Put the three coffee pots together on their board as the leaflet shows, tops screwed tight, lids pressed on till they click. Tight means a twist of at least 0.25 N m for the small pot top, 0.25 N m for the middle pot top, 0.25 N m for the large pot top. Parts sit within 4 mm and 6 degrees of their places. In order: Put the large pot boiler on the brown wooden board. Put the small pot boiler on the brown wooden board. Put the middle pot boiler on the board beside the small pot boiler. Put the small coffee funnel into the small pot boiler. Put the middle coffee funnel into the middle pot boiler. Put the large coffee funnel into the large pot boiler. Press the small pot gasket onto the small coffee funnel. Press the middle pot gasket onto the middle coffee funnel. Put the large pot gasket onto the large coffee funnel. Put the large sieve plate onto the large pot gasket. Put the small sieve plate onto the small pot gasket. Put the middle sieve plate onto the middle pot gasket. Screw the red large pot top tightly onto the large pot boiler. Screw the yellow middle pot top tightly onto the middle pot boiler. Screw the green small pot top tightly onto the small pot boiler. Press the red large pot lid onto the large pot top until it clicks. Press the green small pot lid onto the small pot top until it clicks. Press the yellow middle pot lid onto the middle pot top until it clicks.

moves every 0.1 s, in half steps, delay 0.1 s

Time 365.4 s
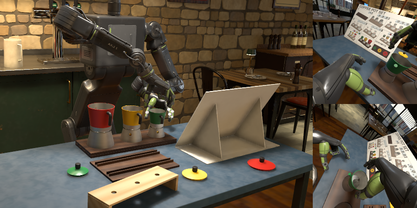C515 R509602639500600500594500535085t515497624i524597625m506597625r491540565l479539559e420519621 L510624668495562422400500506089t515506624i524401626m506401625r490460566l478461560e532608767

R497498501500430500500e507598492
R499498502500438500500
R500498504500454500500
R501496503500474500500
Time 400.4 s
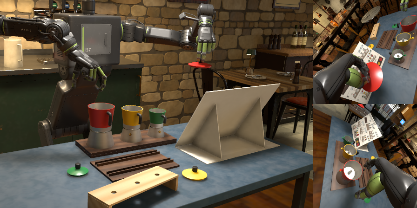C515 R442577597500600500600500499085t515497624i524596625m506597625r490540566l479539559e345528616 L552555663500600500501500600010t515467624i523442625m506442625r490457556l478458551e545543753

R430498464
R424498459
R427500461
R445500470
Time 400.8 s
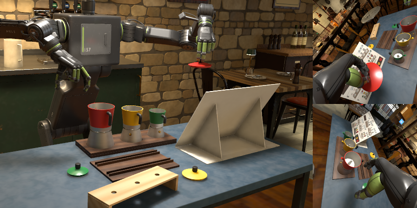C515 R428577589501600500600499499085t515497624i524596625m506597625r490540566l479539559e338531620 L552555664500600500501500600010t515467624i523442625m506442625r490457556l478458551e545543753

R467498481
R486498492
hold
hold
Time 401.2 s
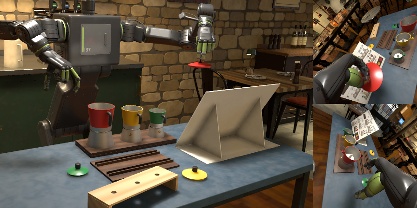C515 R422578585500600500600500499085t515497624i524596625m506597625r490540566l479539559e334533623 L552555663500600500501500600010t514467624i523442625m506442625r490457556l478458551e545543753

hold
B499499500
B494493500
B485484500
B478477500
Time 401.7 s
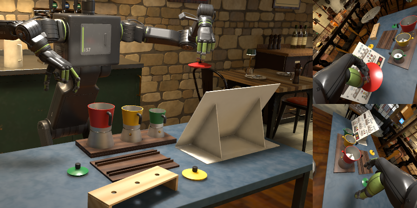C515 R421578585500600500600500499085t515497624i524596625m506597625r490540566l479539559e332533623 L551555663500600500501500600010t514467624i523442625m506442625r490457556l478458551e544543753

Lt500492497i499504498m500503499 B479478500
B487487500
hold
hold
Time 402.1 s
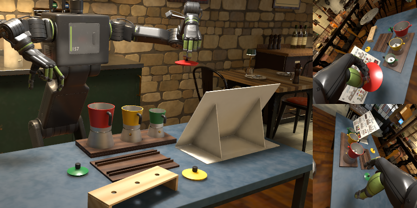C515 R405577586502600500600498499085t515497624i524596625m506597625r490540566l479539559e321532623 L535553665501600500502500600010t514467624i523442624m506441625r490457556l478458551e532543754

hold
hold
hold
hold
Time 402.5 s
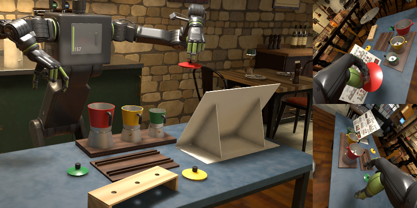C515 R411578586500600500600500499085t515497624i524596625m506597625r490540566l479539559e322532623 L541556664499600500501500600010t514467624i523442624m506441625r490457556l478458551e533543754

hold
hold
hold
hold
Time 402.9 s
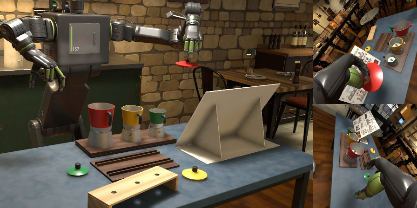C515 R408577586501600500600499499085t515497624i524596625m506597625r490540566l479539559e321533624 L538554665500600500501500600010t514467624i523442624m506441625r490457556l478458551e533543754

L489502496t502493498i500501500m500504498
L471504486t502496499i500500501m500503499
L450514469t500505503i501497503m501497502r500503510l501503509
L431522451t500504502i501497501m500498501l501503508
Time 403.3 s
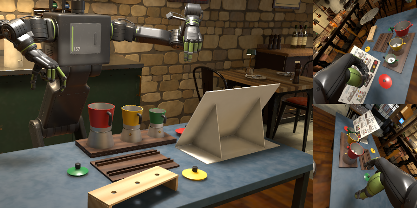C515 R409578586500600500600500499085t515497624i524596625m506597625r490540566l479539559e321533623 L537556663500600500501500600000t515459621i523444624m506446623r490457556l478458551e533543753

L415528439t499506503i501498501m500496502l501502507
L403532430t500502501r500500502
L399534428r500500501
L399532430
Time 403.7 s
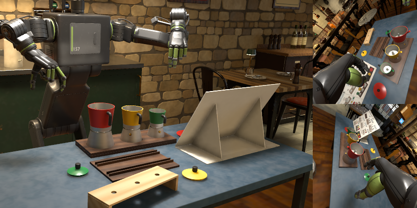C515 R409578586500600500600500499085t515497624i524596625m506597625r490540566l479539559e321533623 L519562650500600500502500600007t515464624i524442625m506442625r490460565l479461559e531547741

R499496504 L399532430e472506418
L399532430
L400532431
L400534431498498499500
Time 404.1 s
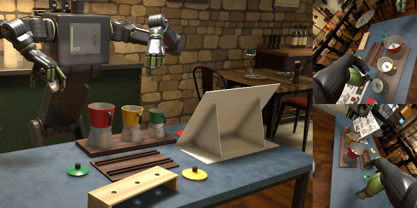C515 R409578586500600500600500499085t515497624i524596625m506597625r490540566l479539559e321533624 L493570631500600501502499600008t515464624i524442626m506442626r490460566l479461559e522550719

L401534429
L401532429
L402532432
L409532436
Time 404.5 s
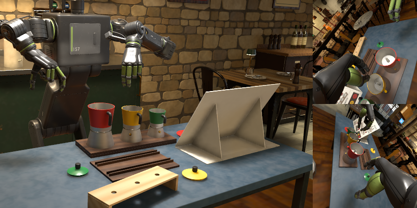C515 R409578586500600500600500499085t515497624i524596625m506597625r490540566l479539559e321533623 L471578615500600500501500600008t515464624i524442626m506442626r490460566l479461559e508552701

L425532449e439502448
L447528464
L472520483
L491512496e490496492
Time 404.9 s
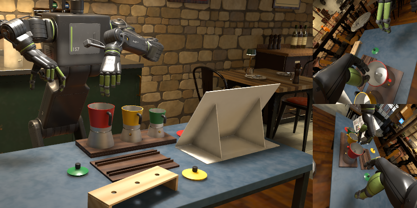C515 R409578586500600500600500499085t515497624i524596625m506597625r490540566l479539559e321533623 L456585605500600500501500600008t515464624i524442626m506442626r490460566l479461559e498553693

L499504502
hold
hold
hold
